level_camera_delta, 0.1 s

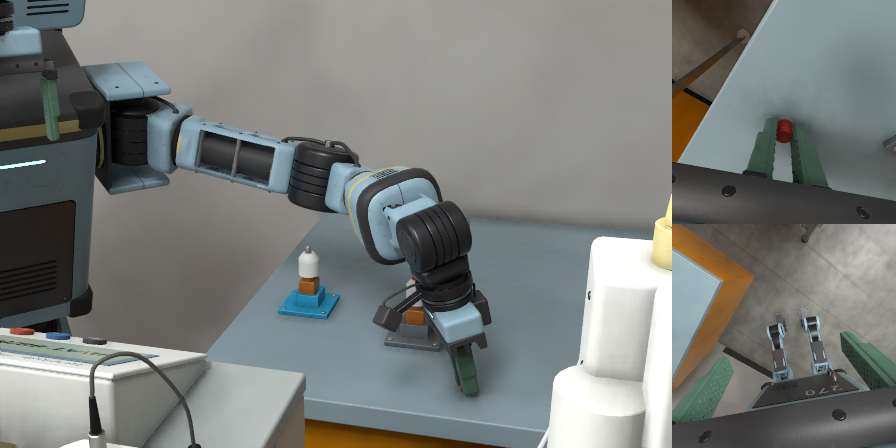R -394 225 935, 0 100 0, -84 0 -54, 110. L 164 546 922, 24 97 5, -18 -1 98, 16. Base. Camera 561, 0 34 94, 100 1 0

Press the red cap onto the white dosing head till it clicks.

L497481501500500500494 B500500500
